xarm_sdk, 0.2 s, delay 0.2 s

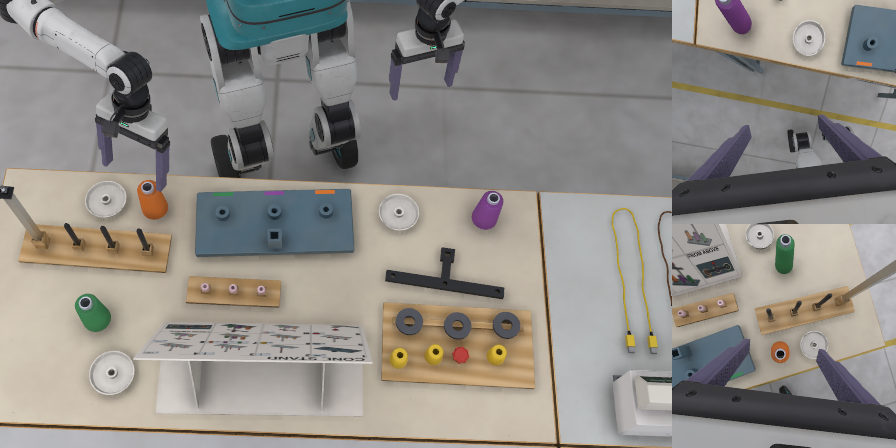R 417 -425 203, 20 -19 -96, -69 -73 0, 115. L 381 210 197, 8 -1 -100, 0 -100 1, 116. Base. Camera 1273 -324 1677, -39 16 -91, 30 95 4
right.set_servo_cartesian([416.7, -424.9, 202.9, -180.0, -16.2, -43.5])
right.set_gripper_position(766)
left.set_servo_cartesian([381.5, 209.6, 197.0, 179.4, -4.5, 0.3])
left.set_gripper_position(770)
base.move(0.0, 0.0, 0.0)

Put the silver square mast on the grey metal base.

right.set_servo_cartesian([430.4, -469.2, 206.2, -180.0, -23.3, -59.9])
right.set_gripper_position(370)
left.set_servo_cartesian([373.7, 239.6, 188.5, 180.1, -4.8, 0.3])
